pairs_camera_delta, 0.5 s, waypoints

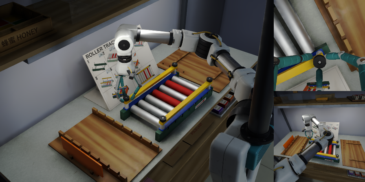R -48 29 1403, 1 79 61, -99 -9 13, 36, tips 0 -25 200, 21 12 199, -21 12 200. Base. Camera 1815, -1 -79 -61

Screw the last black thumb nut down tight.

position x=+0 y=+1 z=+0 rotation rx=+0.2 ry=+9.2 rz=+7.1 grip=-25 thumb thumb_x=+0 thumb_y=+8 thumb_z=-1 index index_x=-8 index_y=-4 index_z=-1 middle middle_x=+9 middle_y=-5 middle_z=-2 | base forward=+0 left=+0 turn_left=+0.0
